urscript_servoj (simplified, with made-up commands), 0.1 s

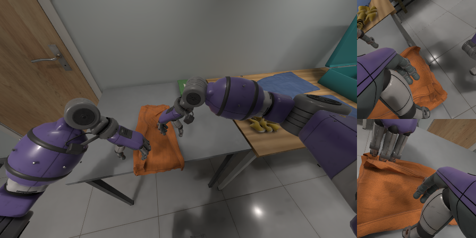R joints 96 40 -77 108 72 -65 4, 473 -49 875, -9 -13 -99, 47 87 -15, 57, tips 15 11 125, 21 83 126, 4 83 125, -13 84 122. L joints 61 34 -34 115 73 -99 -37, 400 108 869, -4 17 -98, 6 98 17, 54, tips 15 -12 124, 21 -82 125, 4 -82 125, -13 -82 122. Torso joints 405. Base. Head -11 47. Camera 173 -16 1285, 67 -14 -73, -20 -98 0
right: servoj([1.6682, 0.7037, -1.3427, 1.8892, 1.2589, -1.1372, 0.0733])
right: rq_move(104)
right: set_thumb([0.015, 0.011, 0.125])
right: set_index([0.021, 0.083, 0.126])
right: set_middle([0.004, 0.083, 0.125])
right: set_ring([-0.013, 0.084, 0.122])
left: servoj([1.0730, 0.6004, -0.5863, 2.0145, 1.2798, -1.7358, -0.6497])
left: rq_move(111)
left: set_thumb([0.015, -0.012, 0.124])
left: set_index([0.021, -0.082, 0.125])
left: set_middle([0.004, -0.082, 0.125])
left: set_ring([-0.013, -0.082, 0.122])
set_torso([0.405])
set_base([0.000, 0.000, 0.0000])
set_head([-0.1995, 0.8207])

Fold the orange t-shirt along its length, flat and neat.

right: servoj([1.6611, 0.7444, -1.3372, 1.9265, 1.3452, -1.1406, -0.0831])
right: rq_move(101)
right: set_middle([0.004, 0.084, 0.125])
left: servoj([1.0746, 0.6022, -0.5844, 2.0154, 1.2826, -1.7378, -0.6494])
left: rq_move(110)
set_head([-0.1970, 0.8206])
